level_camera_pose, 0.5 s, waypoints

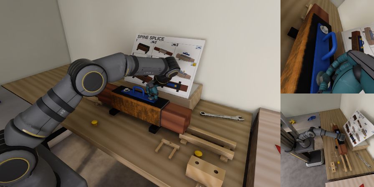R 49 398 671, 0 100 0, -45 0 89, 7, tips 14 24 90, 15 52 90, 6 37 61. Base. Camera 1348, -1 48 88, 100 2 0
R512599418500600500455500589007t500500500i500500500m500500500 B500500500

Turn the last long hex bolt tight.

R512599417500600500555500583000t501506499i501496499m500500494
